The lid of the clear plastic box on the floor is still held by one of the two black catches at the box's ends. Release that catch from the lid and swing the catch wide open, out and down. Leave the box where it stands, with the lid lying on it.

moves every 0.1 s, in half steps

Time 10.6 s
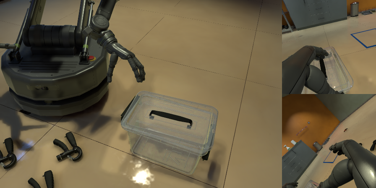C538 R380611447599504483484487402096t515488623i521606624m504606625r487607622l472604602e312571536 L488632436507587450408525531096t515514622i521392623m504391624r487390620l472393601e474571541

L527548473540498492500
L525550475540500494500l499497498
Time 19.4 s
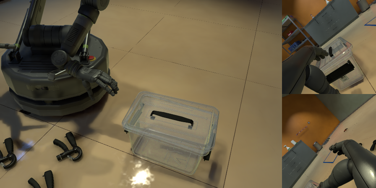C538 R380611447599503483484487402096t515488623i521606624m504606625r487607622l472604602e312571536 L465660448550584477424555535096t515513623i521393623m504393625r487392621l472395602e455584520

hold
hold
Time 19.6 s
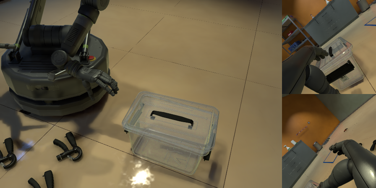C538 R380611447599503483484487402096t515488623i521606624m504606625r487607622l472604602e312571536 L465660448550584477424555535096t515513623i521393623m504393625r487392621l472395602e455584520

done
